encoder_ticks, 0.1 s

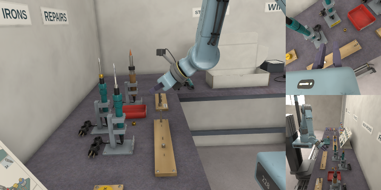R joints 54 32 -4 131 120 51 3, 413 -377 188, 76 -29 -57, -36 -93 0, 20. Torso joints 483. Base. Camera 411 347 404, 6 -95 -31, -100 -4 -7
2665,2417,2005,3535,3408,2625,2084,20,483,0,0,2048

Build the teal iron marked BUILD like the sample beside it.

2710,2479,1988,3519,3371,2687,2036,21,483,0,0,2048
